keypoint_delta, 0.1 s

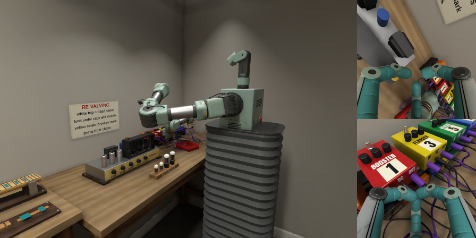R -98 411 1512, -20 53 82, 89 46 -8, 0, tips 0 -7 129, 8 3 134, -8 3 134. L -211 220 1218, -47 82 32, -67 -57 47, 20, tips 0 18 133, 16 -9 132, -16 -9 133. Base. Camera 482, 0 17 98, 100 -1 0

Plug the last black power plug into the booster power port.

R493493498490494501508504500t500511493i475488476m523488477 L500500500496498502503503498t500500500i500500500m500500500 B500500500
